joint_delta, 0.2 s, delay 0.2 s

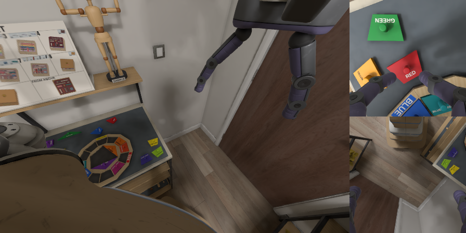R joints 150 -17 -137 55 77 99 -149, 283 24 530, 0 0 -100, 0 100 0, 126, tips 0 -74 146, 0 74 147. L joints 63 123 -124 113 -34 -13 -67, -37 602 68, -8 11 -99, 76 65 1, 31, tips 0 24 146, 0 -24 147. Torso joints 601. Base. Camera 84 43 651, 61 33 -72, 48 -88 0

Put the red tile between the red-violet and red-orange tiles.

R500500501499499501499500 L515473463478519497503489t500495500i500505500 B500500500
